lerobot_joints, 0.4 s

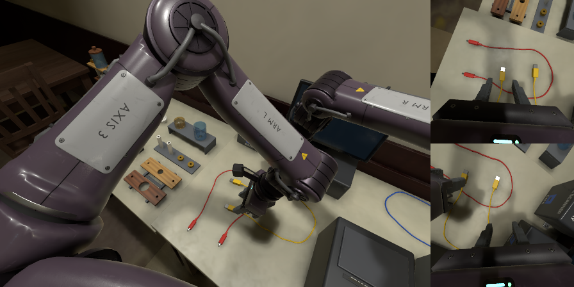R joints 102 13 -109 76 -66 19 41, 553 2 118, 1 19 -98, 91 41 9, 43. L joints 116 -8 -130 101 -69 23 -82, 401 67 71, 1 41 -91, 100 0 1, 43. Torso joints 700. Base. Camera 131 30 610, 63 27 -73, 39 -92 0
{"right_j1.pos": 101.6, "right_j2.pos": 12.6, "right_j3.pos": -108.9, "right_j4.pos": 75.6, "right_j5.pos": -66.0, "right_j6.pos": 18.9, "right_j7.pos": 41.3, "right_grip.pos": 39, "left_j1.pos": 116.1, "left_j2.pos": -7.9, "left_j3.pos": -129.9, "left_j4.pos": 100.6, "left_j5.pos": -68.7, "left_j6.pos": 23.0, "left_j7.pos": -82.2, "left_grip.pos": 39, "t1.pos": 699.6, "forward.pos": 0.0, "left.pos": 0.0, "turn_left.pos": 0.0}

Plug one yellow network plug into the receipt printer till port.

{"right_j1.pos": 91.8, "right_j2.pos": 2.0, "right_j3.pos": -103.4, "right_j4.pos": 61.1, "right_j5.pos": -63.2, "right_j6.pos": 16.6, "right_j7.pos": 61.3, "right_grip.pos": 39, "left_j1.pos": 115.8, "left_j2.pos": -8.8, "left_j3.pos": -129.6, "left_j4.pos": 99.9, "left_j5.pos": -68.8, "left_j6.pos": 23.1, "left_j7.pos": -81.9, "left_grip.pos": 39, "t1.pos": 699.2, "forward.pos": -0.1, "left.pos": -0.2, "turn_left.pos": 0.0}
